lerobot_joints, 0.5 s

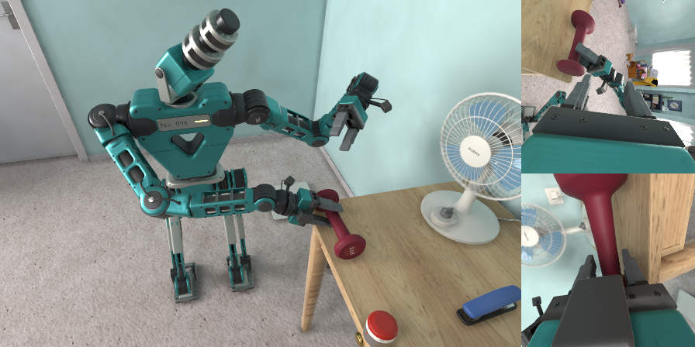R joints 60 -22 -76 63 -125 28 -96, 400 381 44, 17 92 -35, 1 -36 -93, 50. L joints -18 51 79 116 -61 101 39, 274 430 213, 67 -60 -43, 3 -56 83, 60. Torso joints 14. Camera 976 50 724, -75 16 -64, 21 98 0
{"right_j1.pos": 60.3, "right_j2.pos": -21.9, "right_j3.pos": -76.1, "right_j4.pos": 62.8, "right_j5.pos": -124.6, "right_j6.pos": 28.4, "right_j7.pos": -95.9, "right_grip.pos": 53, "left_j1.pos": -17.7, "left_j2.pos": 51.0, "left_j3.pos": 79.1, "left_j4.pos": 116.5, "left_j5.pos": -61.3, "left_j6.pos": 101.3, "left_j7.pos": 38.7, "left_grip.pos": 63, "t1.pos": 14.0}

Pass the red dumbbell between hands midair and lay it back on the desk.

{"right_j1.pos": 59.7, "right_j2.pos": -9.1, "right_j3.pos": -73.0, "right_j4.pos": 85.2, "right_j5.pos": -131.0, "right_j6.pos": 37.5, "right_j7.pos": -85.7, "right_grip.pos": 85, "left_j1.pos": -17.7, "left_j2.pos": 51.1, "left_j3.pos": 79.1, "left_j4.pos": 116.4, "left_j5.pos": -61.3, "left_j6.pos": 101.3, "left_j7.pos": 38.7, "left_grip.pos": 63, "t1.pos": 14.0}
